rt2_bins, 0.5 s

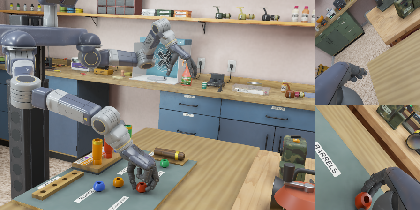R 710 -290 34, 1 0 -100, 91 42 1, 26, tips 14 26 124, 24 67 126, 6 66 125, -10 41 57, -22 41 52. L 560 275 315, -1 0 -100, -99 -17 1, 96, tips 15 12 123, 21 -106 124, 4 -106 125, -13 -107 122, -28 -104 102. Base. Camera 1200 -1142 511, -46 86 -22, 88 48 6

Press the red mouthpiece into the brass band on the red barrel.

0 114 136 154 129 130 133 226 128 128 128 128 128 128 128 128 128 128 128 128 128 129 127 128 128 128 128 128 128 0 128 128 128 128 128 128 128 128 128 128 128 128 128 128 128 128 128 128
